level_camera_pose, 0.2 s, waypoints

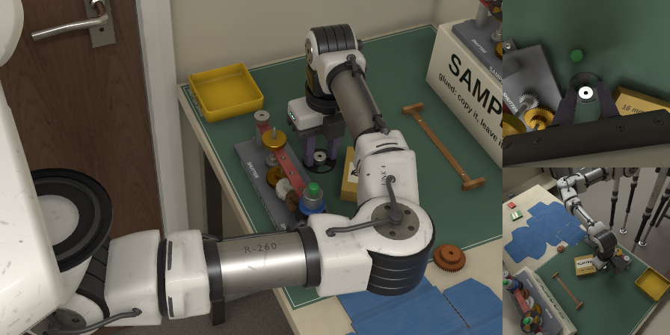R 126 892 854, 1 100 -1, 93 0 37, 33. Base. Camera 908, 1 74 68, 100 -1 0
R532723463501600499593500537033 B500500500

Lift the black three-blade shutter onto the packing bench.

R532716463501600499593499536033
